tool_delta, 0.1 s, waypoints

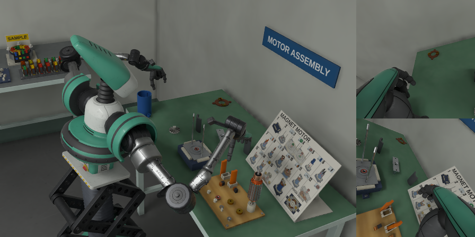R 267 952 1250, 0 100 1, 43 -1 90, 96, tips 16 -23 118, 21 116 118, 4 117 119, -12 117 116, -28 113 96. L -68 950 1810, 24 97 -7, -64 10 -76, 48, tips 15 -4 124, 15 -90 125, 6 -43 74, -10 -40 66, -21 -39 60. Base. Camera 1161, 2 54 84, 100 -3 0

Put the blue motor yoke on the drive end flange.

R500500500500499499500t500500500i500500500m500500500r500500500l500501499 L445508481488476522499t500500500i500500500m500500499r500500499l500500500 B500500500
